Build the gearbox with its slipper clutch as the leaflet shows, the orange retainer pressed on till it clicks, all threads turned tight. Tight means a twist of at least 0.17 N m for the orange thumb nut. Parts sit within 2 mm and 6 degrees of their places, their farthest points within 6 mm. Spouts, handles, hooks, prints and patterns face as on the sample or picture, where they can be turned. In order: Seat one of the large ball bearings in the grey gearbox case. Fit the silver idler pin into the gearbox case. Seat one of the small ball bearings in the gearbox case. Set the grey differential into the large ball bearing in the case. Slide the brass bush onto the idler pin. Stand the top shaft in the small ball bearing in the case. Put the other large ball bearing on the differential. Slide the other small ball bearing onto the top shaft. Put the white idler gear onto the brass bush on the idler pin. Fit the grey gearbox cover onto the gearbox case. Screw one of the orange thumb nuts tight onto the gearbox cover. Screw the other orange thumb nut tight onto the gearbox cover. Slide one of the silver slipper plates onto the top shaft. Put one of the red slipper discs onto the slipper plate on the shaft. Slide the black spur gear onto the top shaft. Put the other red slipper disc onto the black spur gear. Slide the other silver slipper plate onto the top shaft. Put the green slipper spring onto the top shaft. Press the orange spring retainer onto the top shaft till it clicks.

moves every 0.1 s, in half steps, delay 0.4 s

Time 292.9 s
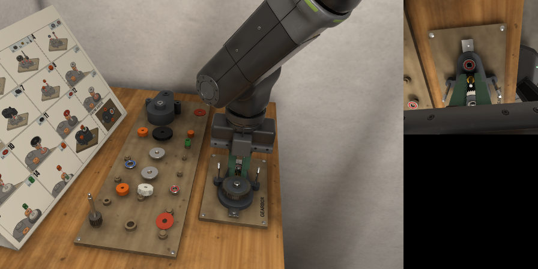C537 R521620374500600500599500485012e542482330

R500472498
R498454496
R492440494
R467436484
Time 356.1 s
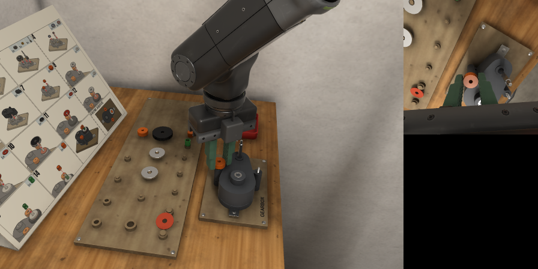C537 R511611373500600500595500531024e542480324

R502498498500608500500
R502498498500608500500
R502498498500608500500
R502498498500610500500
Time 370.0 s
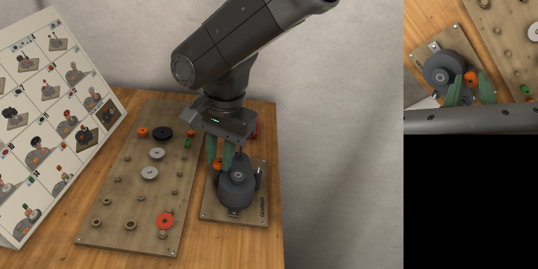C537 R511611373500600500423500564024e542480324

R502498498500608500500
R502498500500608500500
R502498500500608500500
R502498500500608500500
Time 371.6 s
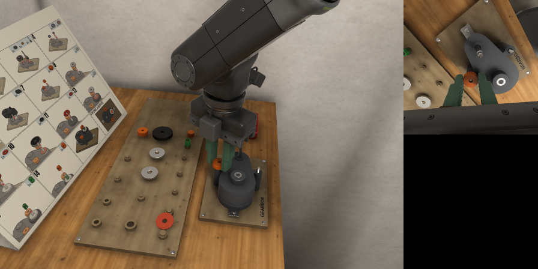C537 R511611373500600500570500428024e542480324

R502498500500590500500
R502498500500570500510
R502498500500540500508
hold
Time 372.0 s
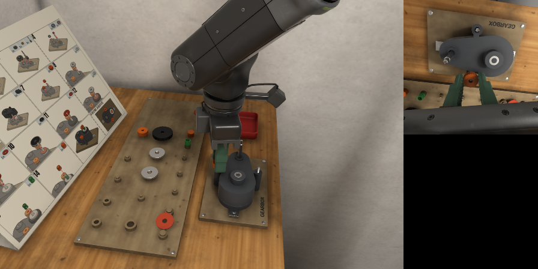C537 R511611373500600500497500400024e542480324

hold
R502498498500496500500
R502498498500472500500
R502498498500444500500
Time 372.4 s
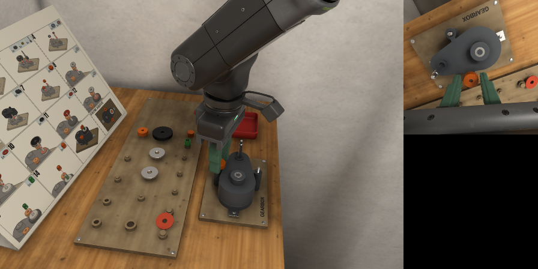C537 R511611373500600500455500411032e542480324

R502498498500420500500
R502498498500402500500
R502500498500394500500
R502500498500392500500
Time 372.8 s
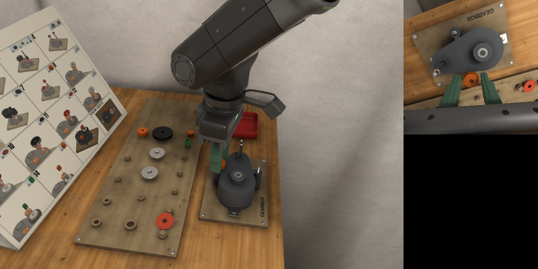C537 R511611373500600500469500405032e542480324

R502498498500392500500
R500498498500392500500
R500498498500392500500
R502500500500392500500
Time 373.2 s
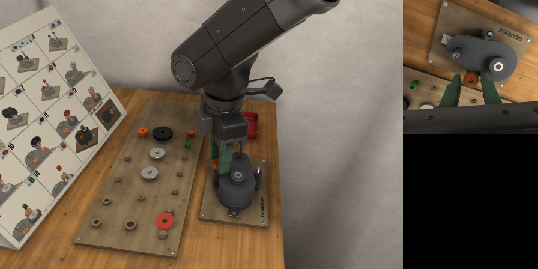C537 R512611373500600500540500408032e542480324

R502498500500392500500
R502498498500392500500
R502498498500392500500
R502500498500392500500
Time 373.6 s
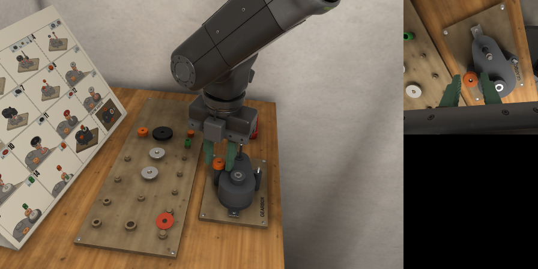C537 R511611373500600500597500475032e542480324

R502500498500392500500
R502498498500392500500
R502498500500392500500
R502498500500392500500
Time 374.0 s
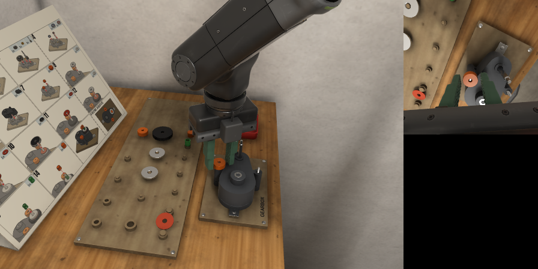C537 R512611373500600500590500545032e542480324

R502500498500392500500
R500498498500392500500
R500498498500392500500
R502498500500392500500
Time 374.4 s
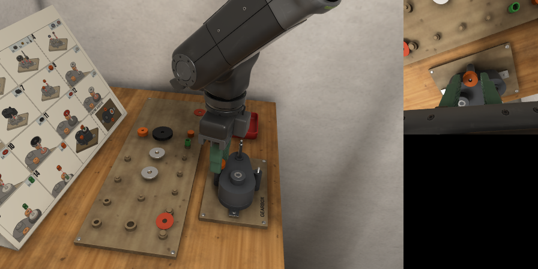C537 R512611373500600500529500596032e542480324

R502500500500392500500
R502500498502392500500
R502498498502392500500
R502498498500392500500
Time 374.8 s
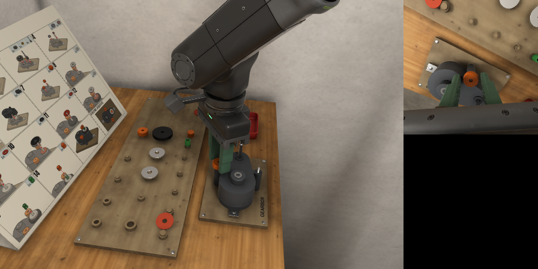C537 R511611373500600499451500587032e542480324

R502498498500392500500
R500498500500394500500
R500498498500410500500
R502500498500430500500
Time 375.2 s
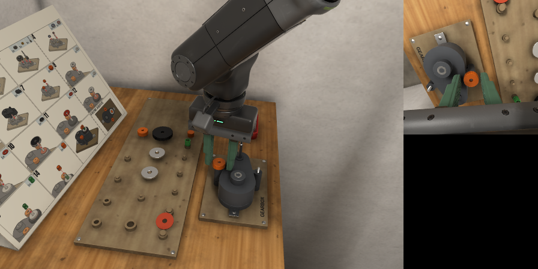C537 R512611373500600500403500524032e542480324

R502498498500460500500
R502498500
hold
R502500498500502502492
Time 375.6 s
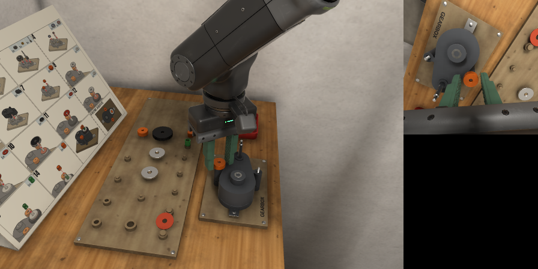C537 R511611373501600500411501455032e542480324

hold
R502498498500500500500
hold
R502498500500500500492
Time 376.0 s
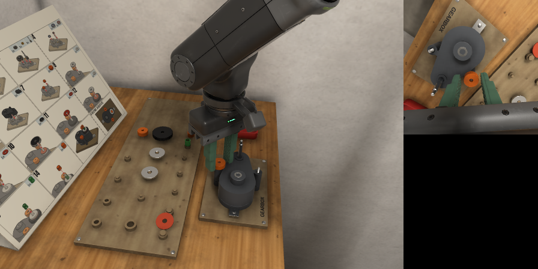C537 R511611373500600500417500445032e542480324

R502498500
R502498500500500500492
hold
hold
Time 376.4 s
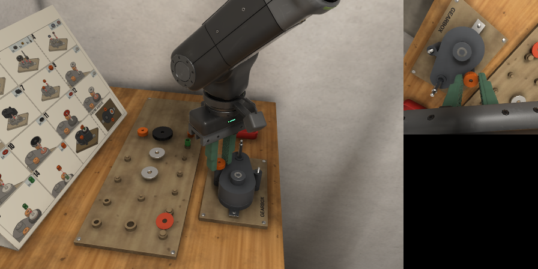C537 R511611373500600500417500445024e542480324

R502498500500526500500
R502498500500554500500
R502498500500578500500
R502498500500594500500
R502498500500602500500
R502498500500604500500
R502498500500604500500
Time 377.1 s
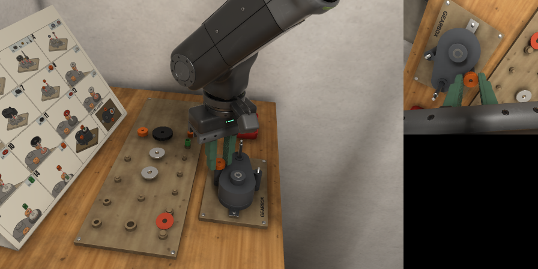C537 R511611373500600500408500462024e542480324

R504498500500604500500
R504498500500604500500
R504498500500602498500
R504498500500602498500
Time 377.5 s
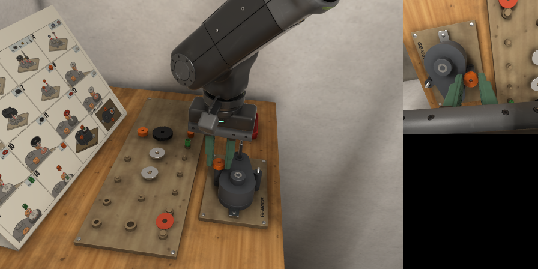C537 R511611373500600499406500533024e542480324

R504498500500602500500
R504498500500604500500
R504498498500604500500
R504498498500602500500
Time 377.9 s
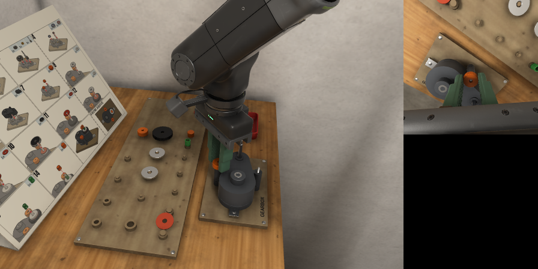C537 R511611373500600500456500590024e542480324

R504498498500602500500
R504498498500604500500
R504498498500604500500
R504498498500602500500
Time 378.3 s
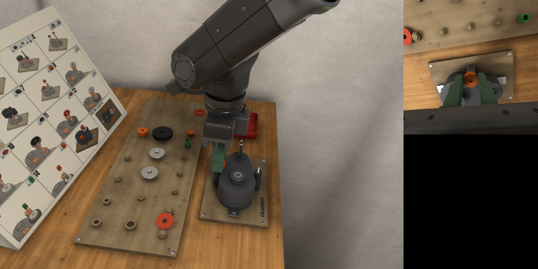C537 R511611373499600500531500595024e542480324

R504498498498602500500
R502498498498604500500
R502498498500600500500
R502498498500586500500
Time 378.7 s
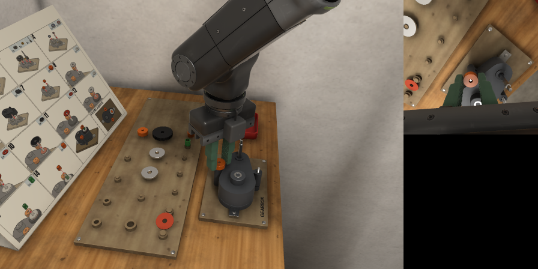C537 R511611373500600500589500546024e542480324

R502498498500568500500
R502498498500554500500
R502498498500544500500
R502498498500540500500
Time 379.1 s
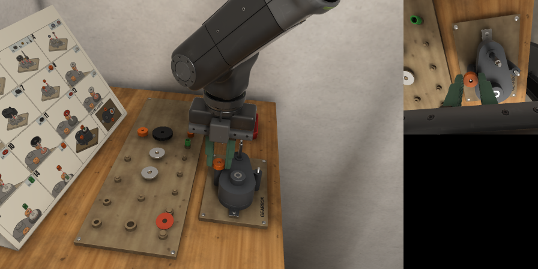C537 R511611373500600500596500472024e542480324

R502498498500540500500
R502498498500540500500
R502498498500540500500
R502498498500542500500
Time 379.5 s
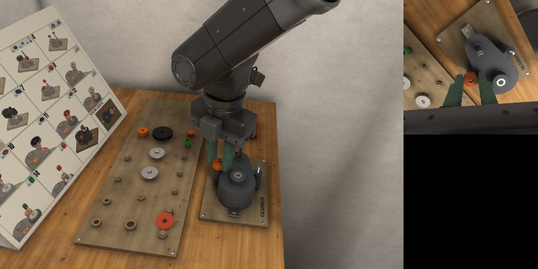C537 R511611373500600500575500434024e542480324

R502498498500542500500
R502498498500540500500
R502498498500540500500
R502498500500540500500
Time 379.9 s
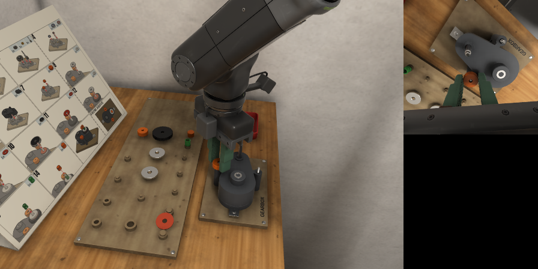C537 R511611373500600500550500413024e542480324

R502498500500538500500
R502498498500530500500
R502498498500522500500
R502498500500516500500
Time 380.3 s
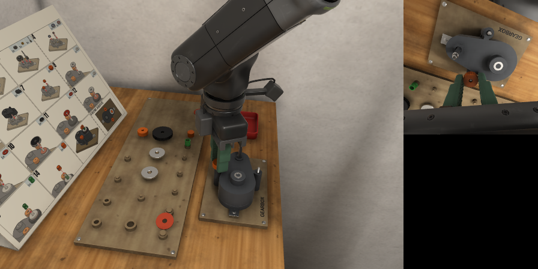C537 R511611373500600500525500403024e542480324

R502498498500496500500
hold
hold
hold
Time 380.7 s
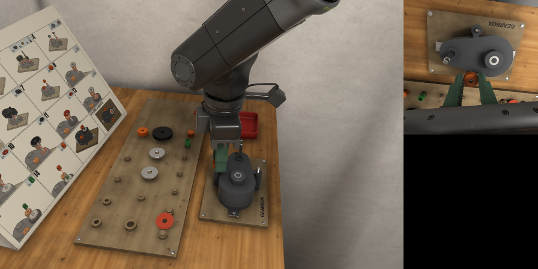C537 R511611373500600500504500400024e542480324

hold
R502498498500516500500
R502498498500534502500
R502498498500542502500
R502498498500540500500
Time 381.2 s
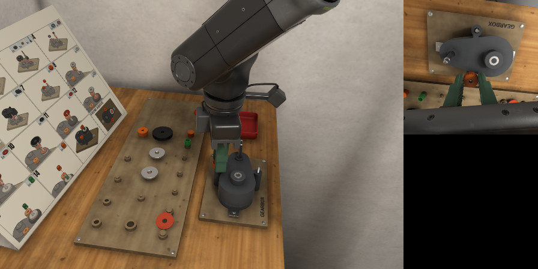C537 R512611373500600500506500400024e542480324

R500498498500524500500
R500498500500508500500
hold
hold
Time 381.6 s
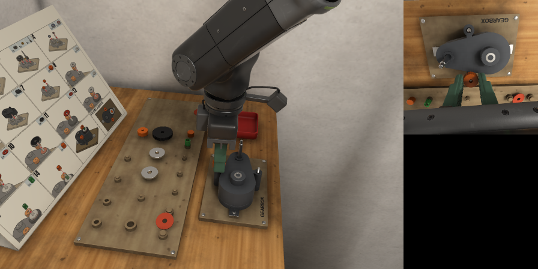C537 R512611373500600500487500401024e542480324

R502498500500514500500
R502498500500528500500
R502498500500532500500
R500498500502530500510
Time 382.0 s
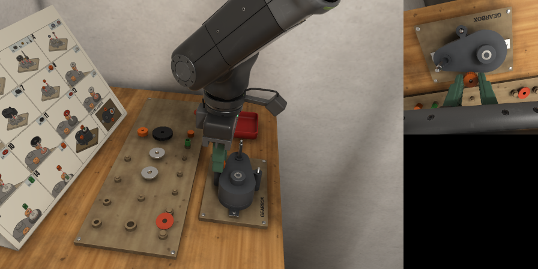C537 R512611373500600500476500403024e542480324

R502500500502520500508
hold
hold
R502498498500502500500
